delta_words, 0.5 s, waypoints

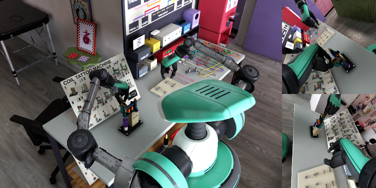R 147 830 1124, 0 100 0, -98 0 -21, 15, tips 15 26 125, 15 68 125, 6 43 74, -10 40 66, -21 39 59. L -94 847 950, 1 100 0, -80 1 -60, 3, tips 15 -33 125, 16 -59 127, 6 -44 74, -10 -40 65, -21 -39 59. Base. Camera 1950, 0 65 76, 100 0 0

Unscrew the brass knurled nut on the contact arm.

R left 1 close 1t500499500i500500500m500500499r500500500l500500499 L down 1 tipnear 1 ccw 28 close 3t501488496i502511496m500500495r500500495l501499496 B500500501
